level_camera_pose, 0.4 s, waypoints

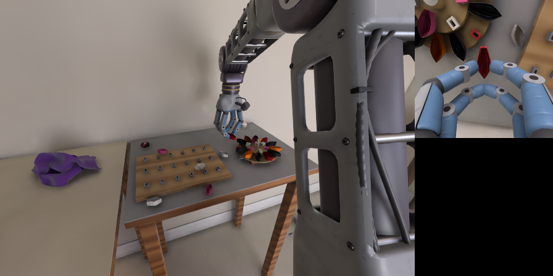R 77 280 575, 0 100 0, -84 0 -54, 13, tips 18 -14 146, 18 15 146, -18 5 143, -18 -5 143. Base. Head -19 28. Camera 344, 0 47 88, 100 0 0
R519570394500600500416500446013t500500500i500500500m500500500r500500500 B500500500 E500500

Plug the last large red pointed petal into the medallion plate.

R523570385499600499473499404000t500524488i500466480m500475484r500525484
